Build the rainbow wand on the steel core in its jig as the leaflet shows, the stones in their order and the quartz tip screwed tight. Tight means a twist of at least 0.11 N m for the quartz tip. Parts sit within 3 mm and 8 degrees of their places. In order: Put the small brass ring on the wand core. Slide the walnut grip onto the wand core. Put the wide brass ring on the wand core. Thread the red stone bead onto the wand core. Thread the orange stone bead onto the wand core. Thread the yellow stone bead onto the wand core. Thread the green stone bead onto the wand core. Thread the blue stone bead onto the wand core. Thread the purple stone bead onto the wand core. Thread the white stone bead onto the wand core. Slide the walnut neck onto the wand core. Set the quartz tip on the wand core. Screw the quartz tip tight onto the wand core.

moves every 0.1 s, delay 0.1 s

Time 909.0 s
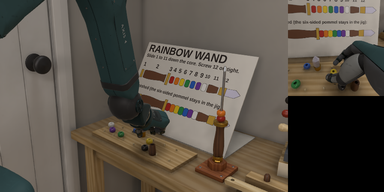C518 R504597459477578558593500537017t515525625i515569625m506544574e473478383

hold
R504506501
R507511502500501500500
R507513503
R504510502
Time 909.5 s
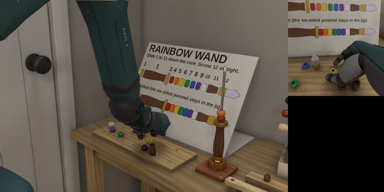C518 R505600460477578558593500537017t515525625i515569625m506544574e474481384

R501508500
R500505499
R500503500
hold
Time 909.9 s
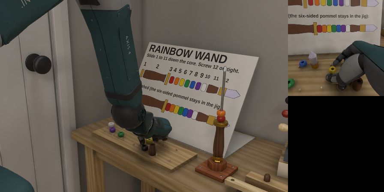C518 R506603460477578559593500537017t515525625i515569625m506544574e475484385

hold
Rt500506500i500496500
hold
hold
Rt499505499i500496500
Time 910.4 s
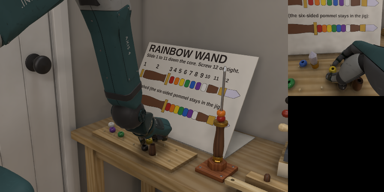C518 R506603460477578559593500537012t516528625i516567625m506544574e475484386

Rt499505499i500496500
Rt499505500i500496500
Rt499500500i500499500
Rt499504499i500496499m500499498
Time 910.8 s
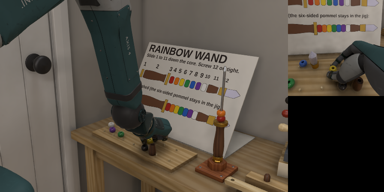C518 R506603460477578559593500537007t516531625i516564626m506544574e475484386

Rm500500497
Rt500506498i501494498
R500498499m500500497
R500493500t499505499m500500497
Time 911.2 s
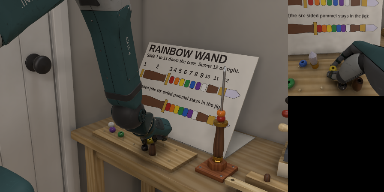C518 R506603460477578559593500537007t516532624i515563625m506544572e475484386

R501486500t499504499i500496499m500500497
R501480499
R504471497500501500500t500505499
R508462493500502500500t501505499
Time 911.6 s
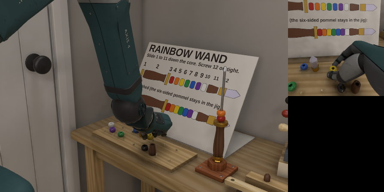C518 R506598460477578559593500536007t515532624i515563625m507544569e474480383

R515456489500503500500
R521455483500505500500
R524455480500506500500
R526455479500506500500
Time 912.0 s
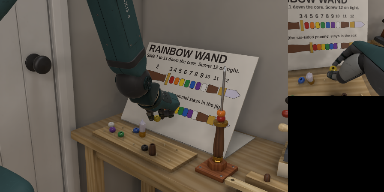C518 R512581455480578560595500532007t516532624i515563625m507544568e472467373

R526456479499506500500
R527456479499506500500
R527456479500507500500
R527456478500507500500
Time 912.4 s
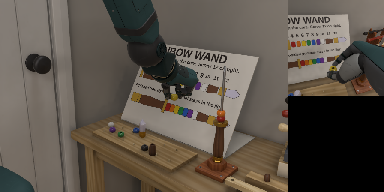C518 R523562447486578561597500523007t516532624i515563625m507544568e469456360

R527456478500507500500
R528456478500507500500
R528461478499507500500
R528469478499506500500
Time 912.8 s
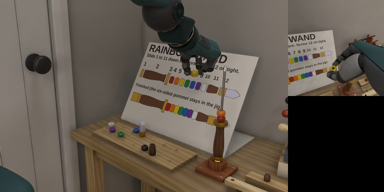C518 R534544438491577563599500513007t516532624i515563625m507544568e465449348

R527481479500506500500
R525492481500506500500
R520498485500505500500
R512501490
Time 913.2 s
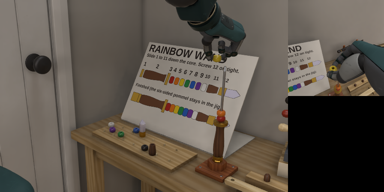C518 R545535429497578563600500505007t516532624i515563625m507544568e464447343

R506502494
hold
hold
R501500499500500500500
